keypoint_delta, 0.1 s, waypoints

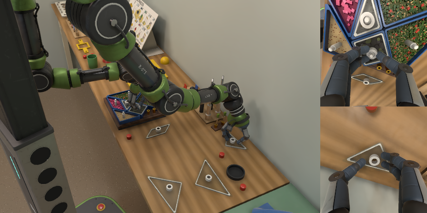R 322 947 965, -3 100 2, -82 -3 57, 33, tips 0 -26 146, 12 24 146, -12 24 147. L -101 912 1158, -4 100 -2, 71 4 71, 13, tips 0 14 144, 12 -17 147, -12 -15 146. Base. Camera 1774, 0 62 78, 100 0 0

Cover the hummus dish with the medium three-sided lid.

R501503499492500507507500496t500505500i500496500m500496500 L500500500503500503497500497t500501500i500498500m500498500 B500499500
